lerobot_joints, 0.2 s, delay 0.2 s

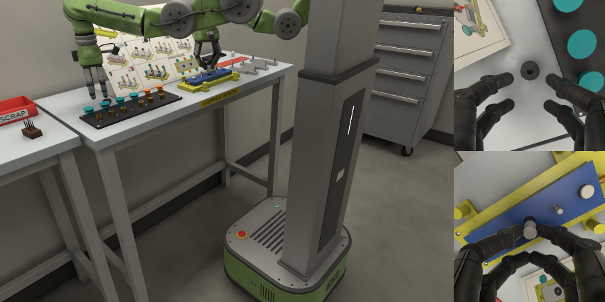R joints -39 -10 50 77 110 159 88, 390 47 923, 1 -1 -100, 48 88 0, 11, tips 18 -12 146, 18 15 146, -18 6 144, -18 -6 144. L joints 33 0 64 38 135 127 77, 480 453 908, 0 0 -100, -91 42 0, 37, tips 18 26 147, 18 -27 147, -18 -26 147, -18 27 147. Torso joints 756. Base. Camera -509 877 1258, 60 -62 -51, -72 -69 -2
{"right_j1.pos": -38.6, "right_j2.pos": -10.5, "right_j3.pos": 49.9, "right_j4.pos": 77.4, "right_j5.pos": 109.9, "right_j6.pos": 158.7, "right_j7.pos": 87.7, "right_grip.pos": 9, "right_thumb_x.pos": 18.4, "right_thumb_y.pos": -12.3, "right_thumb_z.pos": 146.3, "right_index_x.pos": 18.4, "right_index_y.pos": 14.5, "right_index_z.pos": 146.2, "right_middle_x.pos": -18.4, "right_middle_y.pos": 6.2, "right_middle_z.pos": 143.5, "right_ring_x.pos": -18.4, "right_ring_y.pos": -6.0, "right_ring_z.pos": 143.8, "left_j1.pos": 32.5, "left_j2.pos": -0.1, "left_j3.pos": 64.1, "left_j4.pos": 37.9, "left_j5.pos": 134.7, "left_j6.pos": 127.5, "left_j7.pos": 77.3, "left_grip.pos": 29, "left_thumb_x.pos": 18.4, "left_thumb_y.pos": 26.2, "left_thumb_z.pos": 146.7, "left_index_x.pos": 18.4, "left_index_y.pos": -26.6, "left_index_z.pos": 146.6, "left_middle_x.pos": -18.4, "left_middle_y.pos": -26.5, "left_middle_z.pos": 146.7, "left_ring_x.pos": -18.4, "left_ring_y.pos": 26.6, "left_ring_z.pos": 146.6, "t1.pos": 756.5, "forward.pos": 0.0, "left.pos": 0.0, "turn_left.pos": 0.0}

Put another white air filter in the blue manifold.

{"right_j1.pos": -38.5, "right_j2.pos": -10.0, "right_j3.pos": 48.0, "right_j4.pos": 78.5, "right_j5.pos": 111.7, "right_j6.pos": 157.5, "right_j7.pos": 88.2, "right_grip.pos": 0, "right_thumb_x.pos": 18.4, "right_thumb_y.pos": -3.7, "right_thumb_z.pos": 143.1, "right_index_x.pos": 18.4, "right_index_y.pos": 2.0, "right_index_z.pos": 141.4, "right_middle_x.pos": -18.4, "right_middle_y.pos": 0.4, "right_middle_z.pos": 141.0, "right_ring_x.pos": -18.4, "right_ring_y.pos": -0.7, "right_ring_z.pos": 141.2, "left_j1.pos": 32.6, "left_j2.pos": -0.1, "left_j3.pos": 64.1, "left_j4.pos": 37.9, "left_j5.pos": 134.7, "left_j6.pos": 127.5, "left_j7.pos": 77.2, "left_grip.pos": 29, "left_thumb_x.pos": 18.4, "left_thumb_y.pos": 26.1, "left_thumb_z.pos": 146.8, "left_index_x.pos": 18.4, "left_index_y.pos": -26.6, "left_index_z.pos": 146.7, "left_middle_x.pos": -18.4, "left_middle_y.pos": -26.8, "left_middle_z.pos": 146.8, "left_ring_x.pos": -18.4, "left_ring_y.pos": 26.6, "left_ring_z.pos": 146.6, "t1.pos": 756.5, "forward.pos": -0.2, "left.pos": 0.2, "turn_left.pos": 0.0}
